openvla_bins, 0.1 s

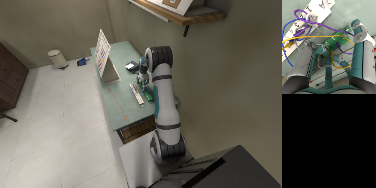R 18 -99 1013, -3 61 79, 94 -25 23, 3, tips 0 -9 132, 89 -29 145, 6 11 134, -4 4 129, -89 -29 145. Base. Head -25 51. Camera 780, 0 -63 -78

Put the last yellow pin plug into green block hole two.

128 128 128 128 128 128 0 128 128 128 128 128 128 128 128 128 128 128 128 128 128 128 128 128 128 128 128
